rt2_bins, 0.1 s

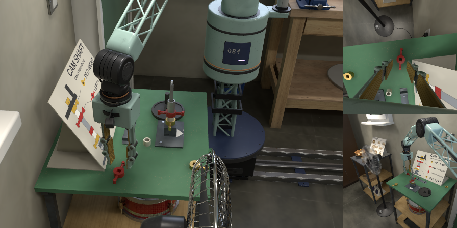R 942 -448 60, -2 1 -100, -27 -96 0, 54. Camera 1955 -280 979, -81 -1 -59, -3 100 3

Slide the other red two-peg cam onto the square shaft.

0 131 127 127 128 128 131 177
